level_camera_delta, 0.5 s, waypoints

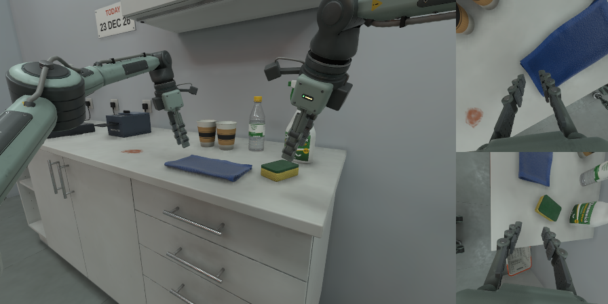R 142 106 444, -4 85 53, 60 -40 69, 46. L -152 151 702, 19 96 19, 56 5 -83, 32. Camera 231, 0 27 96, 100 0 0

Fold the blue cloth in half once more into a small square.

R565473397479505496510 L494523499488452480502
